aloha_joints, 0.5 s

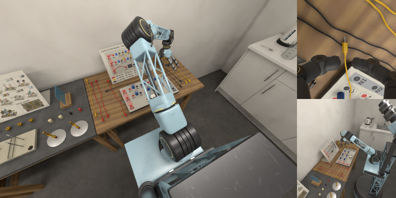R joints -3 59 -52 82 44 66 89, 735 -348 72, -8 0 -100, -82 -57 7, 19, tips 0 -23 158, 30 125 156, 0 20 160, -30 123 159. Torso joints 509. Base. Camera 5 173 789, 51 -24 -83, -43 -90 0
[-0.061, 1.023, -0.912, 1.428, 0.777, 1.159, 1.562, 0.12, 0.000, -0.023, 0.158, 0.030, 0.125, 0.156, 0.000, 0.020, 0.160, -0.030, 0.123, 0.159, 0.509, 0.000, 0.000, 0.000]

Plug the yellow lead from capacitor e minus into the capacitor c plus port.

[-0.106, 1.025, -0.884, 1.557, 0.814, 1.049, 1.469, 0.12, 0.000, -0.023, 0.158, 0.030, 0.125, 0.156, 0.000, 0.020, 0.160, -0.030, 0.126, 0.157, 0.510, 0.000, 0.000, 0.000]
